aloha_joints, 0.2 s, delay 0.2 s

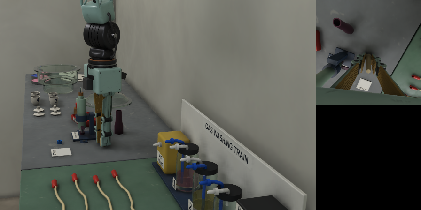R joints 50 52 116 -1 12 -154, 465 -526 29, 0 0 -100, -97 -25 0, 23. Torso joints 226. Camera -846 -320 526, 92 -27 -28, -28 -96 2
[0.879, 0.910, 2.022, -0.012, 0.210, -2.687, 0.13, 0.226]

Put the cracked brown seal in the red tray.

[0.879, 0.910, 2.022, -0.011, 0.211, -2.687, 0.26, 0.226]
